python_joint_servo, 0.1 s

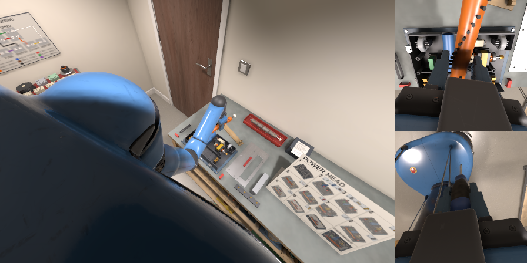R joints 4 -42 108 0 -66 1, 140 -219 797, 0 0 -100, -9 -100 0, 30. L joints 15 18 92 4 -102 -26, 559 326 1001, 15 -3 -99, -21 -98 0, 40. Torso joints 814. Base. Head 44 56. Camera 82 50 1728, 40 39 -83, 70 -72 0
right.servo_j([0.068, -0.735, 1.886, 0.001, -1.148, 0.018])
right.gripper.move(0.030)
left.servo_j([0.256, 0.322, 1.608, 0.068, -1.788, -0.447])
left.gripper.move(0.040)
torso.move(0.814)
base.move(0.000, 0.000, 0.000)
head.move(0.769, 0.975)

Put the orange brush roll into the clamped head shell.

right.servo_j([0.070, -0.736, 1.887, 0.002, -1.148, 0.016])
right.gripper.move(0.000)
left.servo_j([0.263, 0.263, 1.654, 0.049, -1.802, -0.733])
left.gripper.move(0.000)
